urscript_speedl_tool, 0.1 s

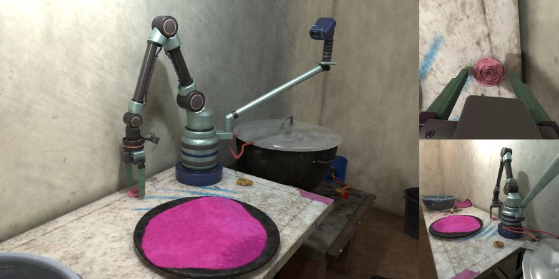R -232 534 1105, 1 100 0, -61 0 79, 76. Camera 558, 1 31 95, 100 -2 0

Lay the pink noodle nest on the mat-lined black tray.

speedl(in_tool([-0.002, 0.000, 0.034, 0.00, 0.00, 0.00]), a=5)
rq_move(13)
